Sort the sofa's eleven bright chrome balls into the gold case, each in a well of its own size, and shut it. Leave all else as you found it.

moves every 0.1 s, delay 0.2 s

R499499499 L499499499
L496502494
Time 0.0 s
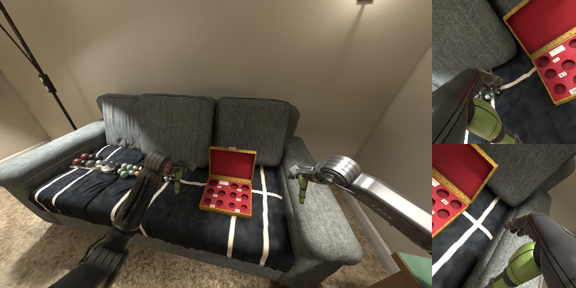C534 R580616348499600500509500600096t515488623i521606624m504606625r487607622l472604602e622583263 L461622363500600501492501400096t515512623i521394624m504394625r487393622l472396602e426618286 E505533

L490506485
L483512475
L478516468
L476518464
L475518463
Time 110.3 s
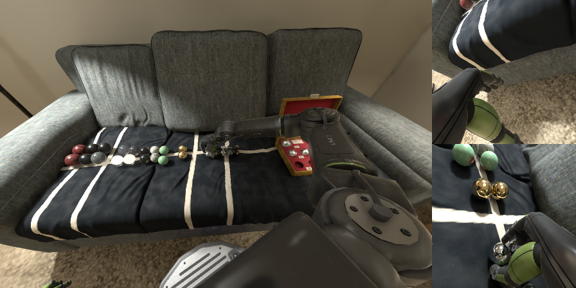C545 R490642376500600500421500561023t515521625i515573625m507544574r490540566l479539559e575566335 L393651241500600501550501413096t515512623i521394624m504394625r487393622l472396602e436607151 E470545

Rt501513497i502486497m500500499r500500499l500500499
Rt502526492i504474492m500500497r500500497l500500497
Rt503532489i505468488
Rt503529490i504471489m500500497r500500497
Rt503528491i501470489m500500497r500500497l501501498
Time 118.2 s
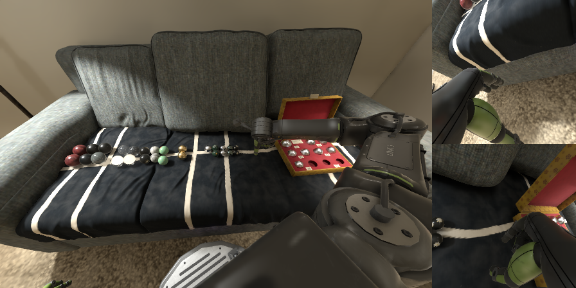C545 R545625369500600500559500581028t515517624i515577626m506543574r490541566l479539559e596558323 L393652241500600501550501413096t515512623i521394624m504394625r487393622l472396602e435607151 E470545

R448503516500497500500
R449503516500498500500
R448504516501497500500
R448504516501496500500
R449505516
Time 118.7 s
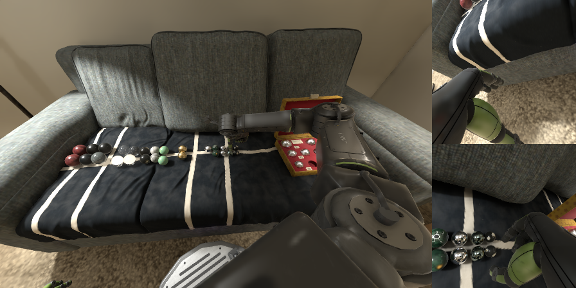C545 R517627378501600500555500584028t515517624i515577626m506543574r490541566l479539559e572562337 L393652241500600501550501413096t515512623i521394624m504394625r487393622l472396602e436607151 E470545

R453507515500498501500
R460507512
R472505509500499500500
R485502505
hold
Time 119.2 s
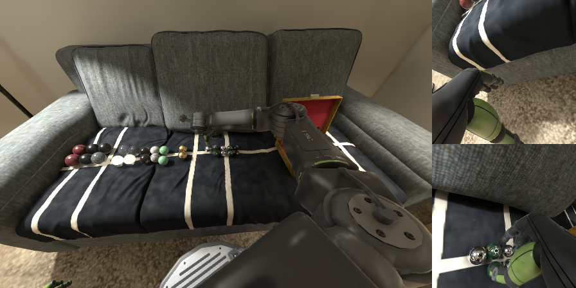C545 R492630385500600500551500586028t515517624i515577626m506543574r490541566l479539559e549565341 L393652241500600501550501413096t515512623i521394624m504394625r487393622l472396602e436607151 E470545

hold
hold
hold
hold
R501501501
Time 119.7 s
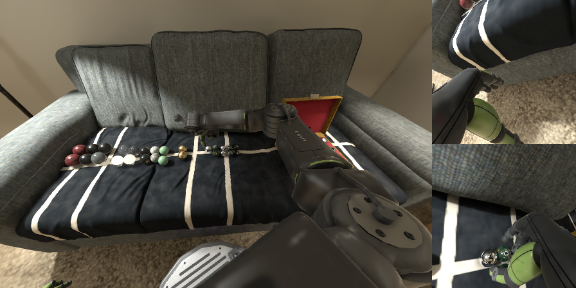C545 R490630386500600500551500586028t515517624i515577626m506543574r490541566l479539559e548565341 L393652241500600501550501413096t515512623i521394624m504394625r487393622l472396602e436607151 E470545

R502501501
hold
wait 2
R500508500
R500517501
R500520501500500501500
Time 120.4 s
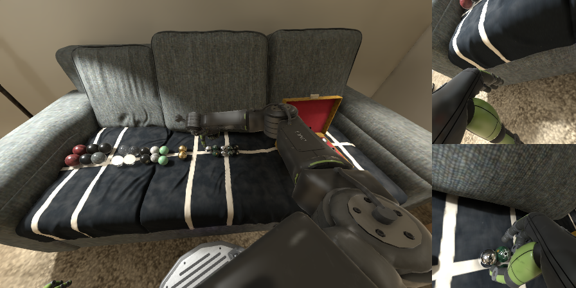C545 R490631386500600500551500586028t515517624i515577626m506543574r490541566l479539559e548566341 L393652241500600501550501413096t515512623i521394624m504394625r487393622l472396602e436607151 E470545

R500518500
R500516500
R500513500
R500508500
hold
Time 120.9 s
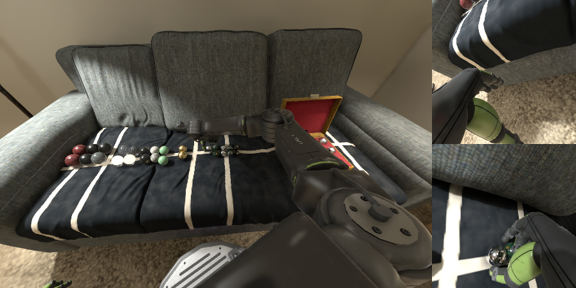C545 R490641386500600500551500586028t515517624i515577626m506543574r490541566l479539559e547571340 L393652241500600501550501413096t515512623i521394624m504394625r487393622l472396602e436607151 E470545

hold
Rt500505500i500494500
hold
Ri500494500
Rt500504500i500496500
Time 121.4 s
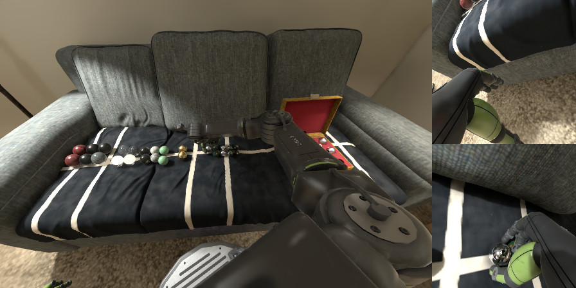C545 R490642386500600500551500586023t515520624i515573626m506543574r490541566l479539559e547571340 L393652241500600501550501413096t515512623i521394624m504394625r487393622l472396602e436607151 E470545

Rt500506499i501492498r500500499
Rt501520495i502479494m500500498r500500497l500501498
Rt502531490i504469488m500500497l501500497
Rt503529491i504472490m500500497r500500497l501501497
Rm500500497r500500497l501501498
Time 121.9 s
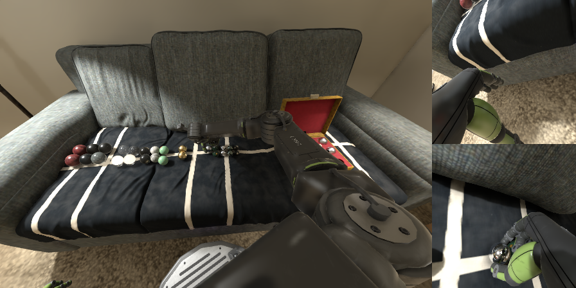C545 R491642386500600500551500586019t515523624i514569625m506544572r490541564l479539558e547571340 L393652241500600501550501413096t515512623i521394624m504394625r487393622l472396602e436607151 E470545

Rt502525493i504475492m500500497r500500497l500500498
Rt501523494i503477493m500500497r500500497l500500498
R500497501t501519495i503480495m500500497r500500497l500500498
R500488501t501517496i503483496m500500497l500501498
R501478499t501515496i503484496m500500497r500501497l500501498
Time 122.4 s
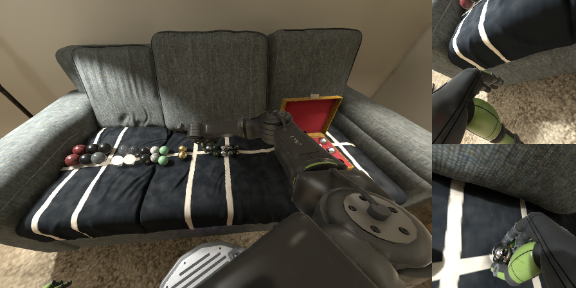C545 R491642386500600500551500586019t515523624i514570625m506544567r490541560l479540554e547571340 L393652241500600501550501413096t515512623i521394624m504394625r487393622l472396602e436607151 E470545

R510475496t501513497i502486496m500500497l500501498
R521476491t501512498i502486497m500501498
R534480486500501500500t501514497i502485496m500501498r499501499l500501499
R544484482500502500500t501518496i502483496m500501499
R548488480500503500500r500501499
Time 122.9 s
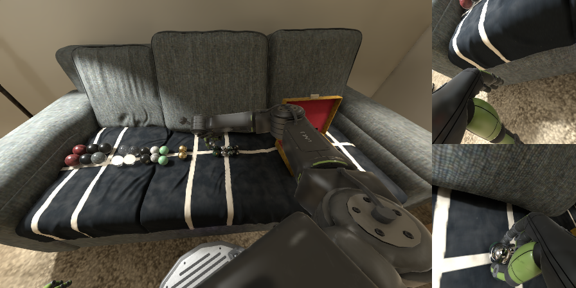C545 R499631382499600500551500586020t515522624i516569625m506544563r490542557l478541551e558565340 L393652241500600501550501413096t515512623i521394624m504394625r487393622l472396602e436607151 E470545

R550490479r500501499
R550492480499502499500t501517496
R551494481499502499500
R551495483500502500500t501515497i502485496
R551495485500502500500t501514497i501486496
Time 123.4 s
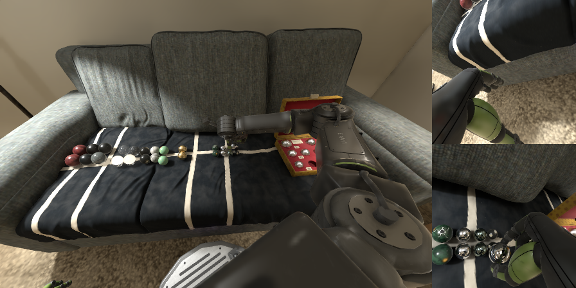C545 R526625371500600501555500584020t515522624i515569626m506545563r490543556l478542551e584561331 L393652241500600501550501413096t515512623i521394624m504394625r487393622l472396602e436607151 E470545

R551495487499502500500
R553496488499503499500i502487497
R553496490499503499500
R553496491499503500500t501515497i502486497
R552496492500502500500
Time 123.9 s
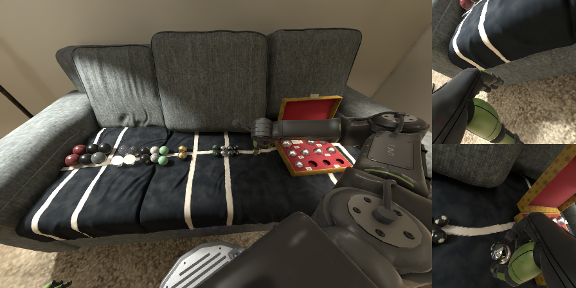C545 R555623364500600500558500581020t515522624i515570625m506545563r490543556l478542551e607556312 L393652241500600501550501413096t515512623i521394624m504394625r487393622l472396602e435607151 E470545

R553497492500502499500i502485496
R553497492500503499500e522494454
R552496492500503500500t501514497i502486497e518497454
R553496491500502500500
R552497491500502500500
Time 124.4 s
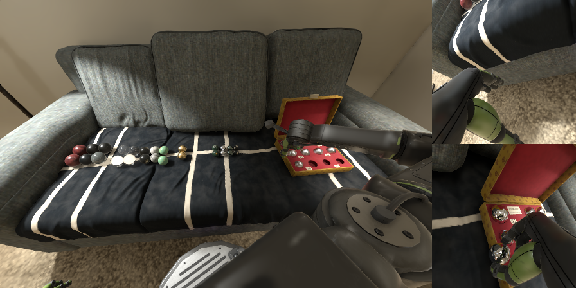C545 R584621359500600500562500578020t515522624i515569625m506545563r490543556l478542551e620552287 L393652242500600501550501413096t515512623i521394624m504394625r487393622l472396602e435607151 E470545

R551502492500502500500
R548507493500502500500
R538512494t501513497i502487497e502498481
R524513496
R512508498t501512498i502488497
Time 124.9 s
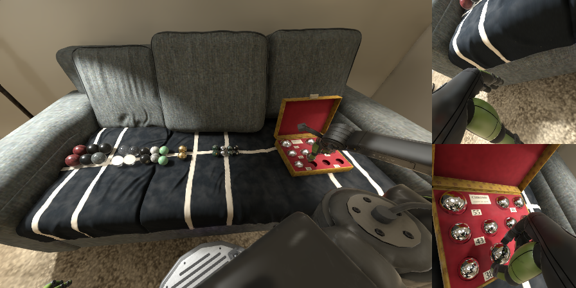C545 R610624355499600500565500576020t515522624i515570626m506545563r490543556l478542551e623549270 L393652242500600501550501413096t515512623i521394624m504394625r487393622l472396602e435607151 E470545

R503502499i501487497
Rt501514497
Ri501486497
Ri502487497
Rt501513497
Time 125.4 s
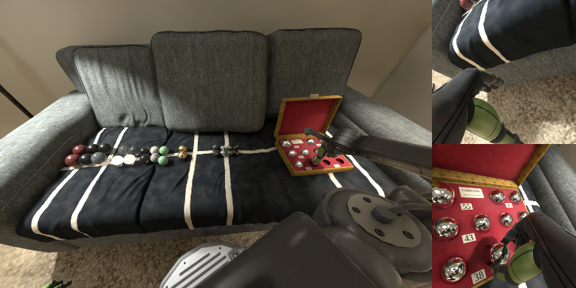C545 R614627354500600500565500576020t515522624i514570625m506545563r490543556l478542551e623549269 L393652242500600501550501413096t515512623i521394624m504394625r487393622l472396602e435607151 E470545

R498498501i502488497
Rt501512498
hold
Rt501514497i502487497
Rt501515497i502487497
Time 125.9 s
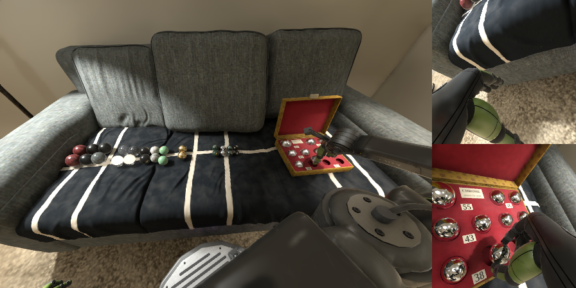C545 R614626354500600500565500576021t515521624i515569625m506545563r490543556l478542551e623549269 L393652242500600501550501413096t515512623i521394624m504394625r487393622l472396602e435607151 E470545

hold
R499502501
R500509501
R500513501
R499512501
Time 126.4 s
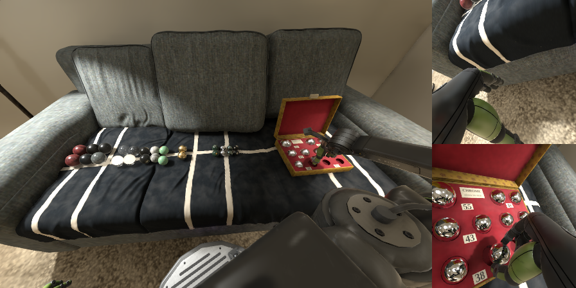C545 R614628354500600500565500576020t515522624i515569625m506545563r490543556l478542551e623549270 L393652242500600501550501413096t515512623i521394624m504394625r487393622l472396602e435607151 E470545

R499508500t501507499i501493499
Rt500499500i500499500
Rt500498500i500502500
Rt500496500i500504500
Ri500504500
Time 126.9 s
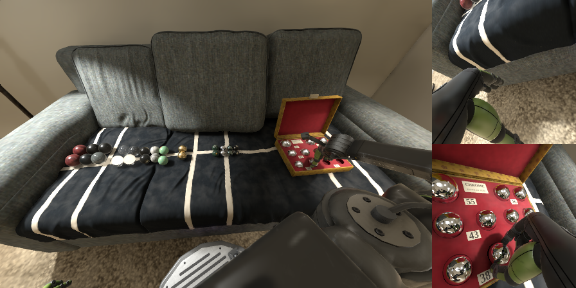C545 R614632354500600500565500576023t515519625i515570626m506545563r490543556l478542551e623550272 L393652242500600501550501413096t515512623i521394624m504394625r487393622l472396602e435607151 E470545

Rt500499500
Ri500502500
Ri500502500
Ri500502500
hold
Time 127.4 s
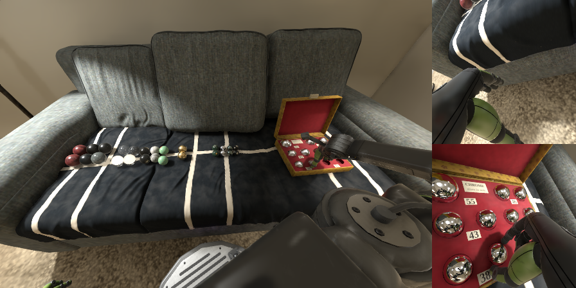C545 R614632354500600500565500576027t515518625i515574625m506545563r490543556l478542551e623550272 L393652242500600501550501413096t515512623i521394624m504394625r487393622l472396602e435607151 E470545

hold
R497487502
R492475503i500501500e501500492
R478473507m500499505r500498503l500500502
R463478511500501500500t500501500i500499500m500499512r500497510l501497509
